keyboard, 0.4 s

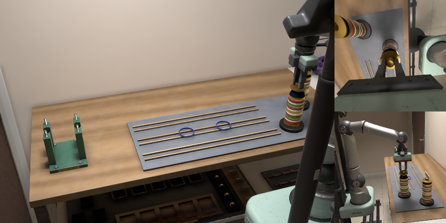R 460 660 1220, 0 100 0, 22 0 -98, 23. Camera 856, -1 53 85, 100 2 0

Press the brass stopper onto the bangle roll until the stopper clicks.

> f10 x23
